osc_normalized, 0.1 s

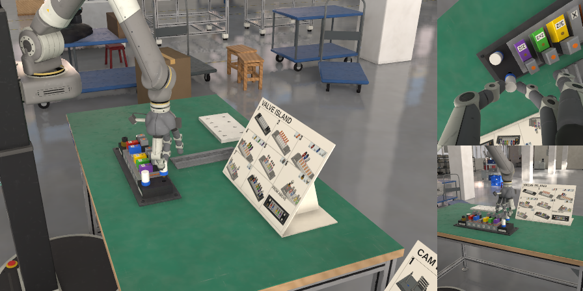R 310 -454 115, 0 0 -100, 64 77 0, 19, tips 0 -21 175, 30 95 177, 0 21 178, -30 95 176. Base. Camera -181 -1741 809, 43 80 -42, 88 -47 0

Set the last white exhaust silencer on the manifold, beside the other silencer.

[-0.002, -0.001, -0.019, 0.000, 0.000, 0.000, 0.96, 0.000, 0.000, 0.000, 0.000, 0.000, 0.000, 0.000, 0.000, 0.000, 0.000, 0.000, 0.000, 0.000, 0.000, 0.000]
